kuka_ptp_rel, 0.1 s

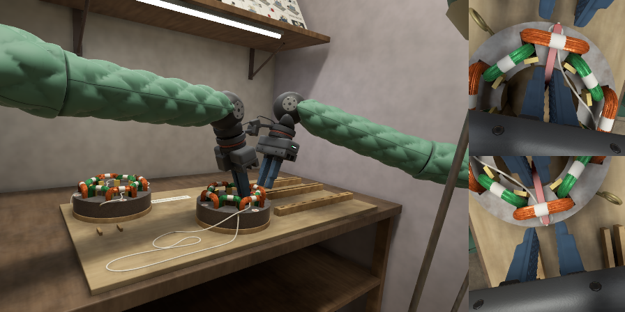R joints 22 20 -43 107 46 -96 -50, 620 17 934, -7 33 -94, 98 20 0, 20. L joints 42 44 -74 113 56 -67 -14, 606 85 918, 7 -32 -94, -98 -19 0, 7. Torso joints 930. Base. Camera -12 406 1115, 89 -42 -15, -42 -91 6

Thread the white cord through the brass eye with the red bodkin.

R: PTP_REL {A1 -0.02, A2 -0.29, A3 -0.28, A4 -0.30, A5 -0.30, A6 0.23, A7 0.06}
L: GRIP(0.0)
